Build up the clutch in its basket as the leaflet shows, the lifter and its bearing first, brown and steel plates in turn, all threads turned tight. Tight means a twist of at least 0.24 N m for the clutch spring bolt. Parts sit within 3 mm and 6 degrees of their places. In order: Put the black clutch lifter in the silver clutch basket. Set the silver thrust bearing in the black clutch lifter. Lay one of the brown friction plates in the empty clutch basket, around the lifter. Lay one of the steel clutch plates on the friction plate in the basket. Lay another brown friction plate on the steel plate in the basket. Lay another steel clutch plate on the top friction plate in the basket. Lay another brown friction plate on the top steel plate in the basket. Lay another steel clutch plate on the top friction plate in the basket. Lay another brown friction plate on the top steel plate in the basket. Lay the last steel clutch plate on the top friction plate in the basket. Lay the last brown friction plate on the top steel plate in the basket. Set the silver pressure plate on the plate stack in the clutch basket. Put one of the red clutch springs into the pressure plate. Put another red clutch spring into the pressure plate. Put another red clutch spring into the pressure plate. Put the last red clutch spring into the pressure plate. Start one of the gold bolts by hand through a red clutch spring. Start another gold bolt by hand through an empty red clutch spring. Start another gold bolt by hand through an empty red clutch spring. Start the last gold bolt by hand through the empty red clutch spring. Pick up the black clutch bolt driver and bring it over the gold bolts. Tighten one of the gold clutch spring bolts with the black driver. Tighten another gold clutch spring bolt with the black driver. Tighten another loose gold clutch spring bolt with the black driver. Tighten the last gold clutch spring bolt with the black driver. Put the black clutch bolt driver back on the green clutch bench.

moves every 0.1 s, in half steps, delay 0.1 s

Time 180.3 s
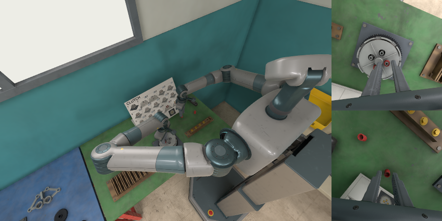C554 R516759430500600500456500410028e597681455 L482744365500600500456500410025e433647302

hold
hold
R503500500500500500472
hold
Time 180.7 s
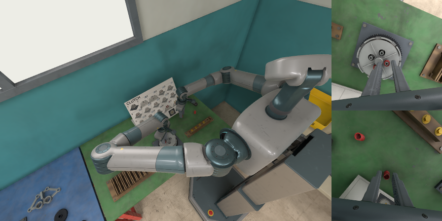C554 R516762430500600500456500410028e597682454 L482744365500600500456500410025e433647302

hold
hold
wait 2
R498466489500498500500 L491474487
R492434474500492500500 L475452471
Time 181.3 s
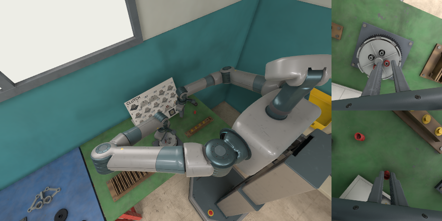C554 R516762430501600499456500410015e597682454 L482744365500600500456500410025e433647302

R479404443501484501500 L448440442
R469396411500476500500 L425444414
R458396388500470500500e419450475 L407452395
R454402378500466500500e408450463 L400456388
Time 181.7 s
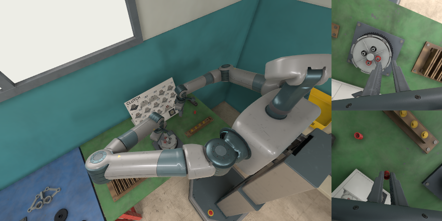C554 R514751423500600500462500407015e592677454 L475736358500600500456500410025e433643289

R453416374500466500500e405456455 L397458388
R453432371500466500500e401464442 L399458389
R450456365500466500500 L399458389
R448474360499464501500 L399458389
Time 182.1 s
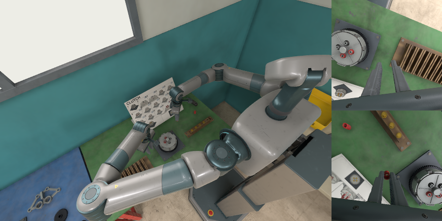C554 R505737404500600500480500402015e578670448 L458730340501600500456501410025e438641260

R445496354499464501500 L397458388
R448512357499466501500 L403460394
R458526385499474501500 L430470423
R474534423499484501500 L462482456
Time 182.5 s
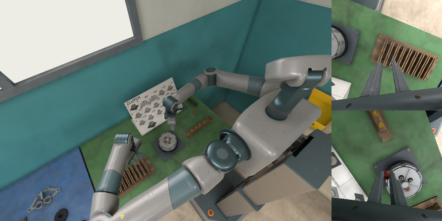C554 R496735381500600500499500400015e562669435 L442723323501600501456501410025e448642239

R488528461499492501500
hold
L504496502
L504496499500500503500
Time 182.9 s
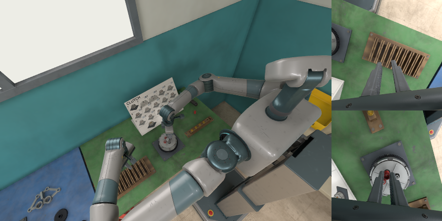C554 R492739372500600499507499400015e557672427 L436721318501600500456501410025e451642235

hold
L503498497
hold
R503500500
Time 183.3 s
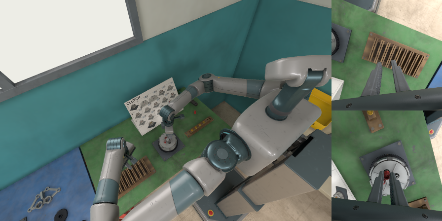C554 R492740371500600499507499400015e557672427 L437721318500600500456500410025e451642235

R500502500
R501504499
R501504499
R503504497
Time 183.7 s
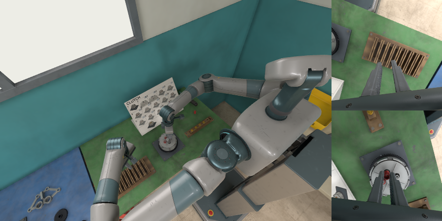C554 R492740371500600499507499400015e557672427 L437721318500600500456500410025e451642235

R503504500
R503506500
R503498500
hold
hold
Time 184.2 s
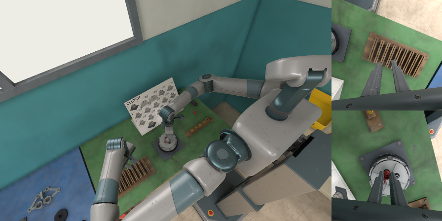C554 R492740371500600499507499400015e557673427 L437721318500600500456500410025e451642235

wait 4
R504498499
R504498496
R506500497
R507500499
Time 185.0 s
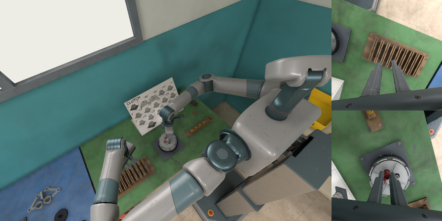C554 R492740371500600499507499400015e557673427 L437721318500600500456500410025e451642235

R506500503
R504498504
R501498504
R499498501
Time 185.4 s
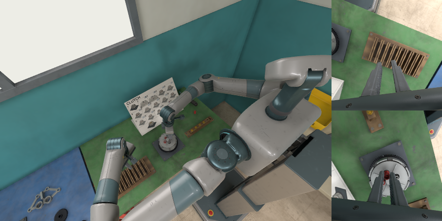C554 R492741371500600499507499400015e557673427 L437721318500600500456500410025e451642235

hold
R500500497
hold
hold
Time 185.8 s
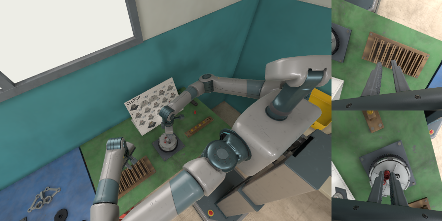C554 R492741371500600499507499400015e557673427 L437721318500600500456500410025e451642235

R504502499
R504504499
R504508499
R503508500
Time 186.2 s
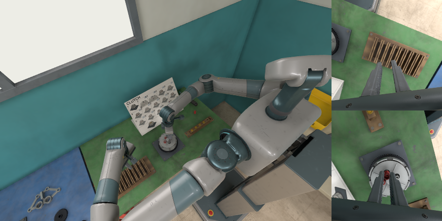C554 R492741371500600499507499400015e557673427 L437721318500600500456500410025e451642235

R503508500
R503508500
R503506500
hold
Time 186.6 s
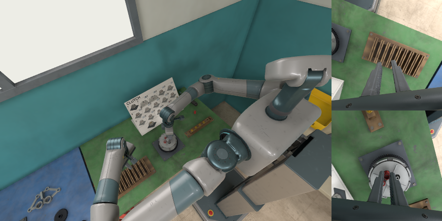C554 R492743371500600499507499400015e557674427 L437721318500600500456500410025e451642235

hold
hold
R504498499500500500510
hold
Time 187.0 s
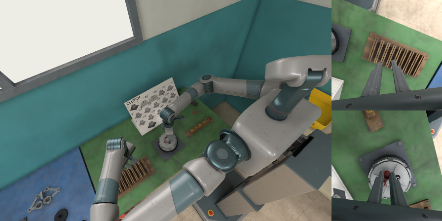C554 R492743371500600499507499400015e557674426 L437721318500600500456500410025e451642235

hold
R503498500
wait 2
R510478510500502500500
R520462525500504500500
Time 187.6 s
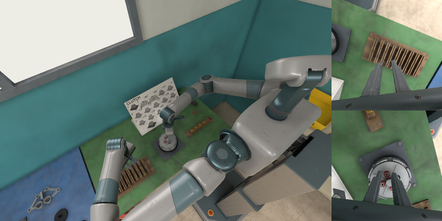C554 R492743371500600499507499400025e557674426 L437721318500600500456500410025e451642235

R546466558500512500500
R571488590500520500500
R590510613500526500500
R598522625500528500503e609514595
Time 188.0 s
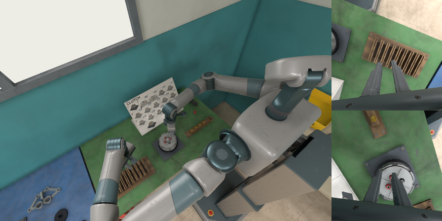C554 R497739378500600499502499400025e563673434 L436721318500600500456500410025e451642235

R599526626501528499500e616512591
R599526626501528499500e620510584
R599526623501528499500e625510578
R601526625500528500500e629508571
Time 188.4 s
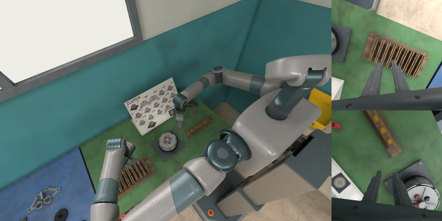C554 R513743398500600500486500401028e581675449 L437721318500600500456500410025e451642235

R599526626500528500500e631504564
R601526628500528500500
R599524626500528500500
R597526623501528499500
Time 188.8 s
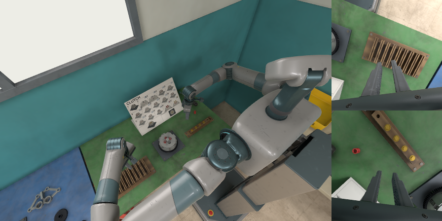C554 R528748418500600499471499404028e603676459 L437721318500600500456500410025e451642235

R583534606501524499500
R567542583501518499500
R542536551
R522520526500506500500
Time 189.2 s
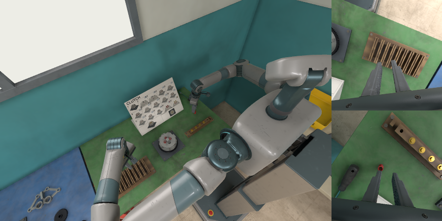C554 R542753435500600500458500409028e622677464 L437721318500600500456500410025e452642234

hold
R504500502
hold
hold
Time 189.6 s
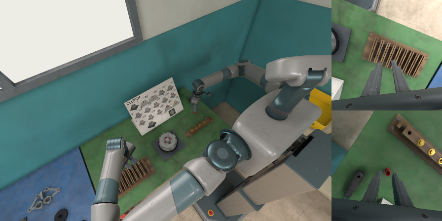C554 R545756438500600500456500410028e625678464 L436721318500600500456500410025e452642234

R502514496
R500528494
R499538493
R502534496
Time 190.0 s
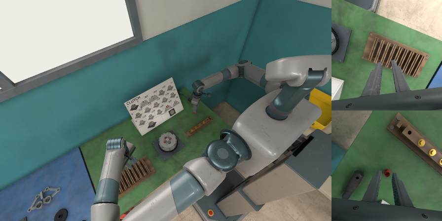C554 R545758438500600500456500410028e625679464 L437721318500600500456500410025e451642235

R503522497
R504512499
hold
R503500500500500500472
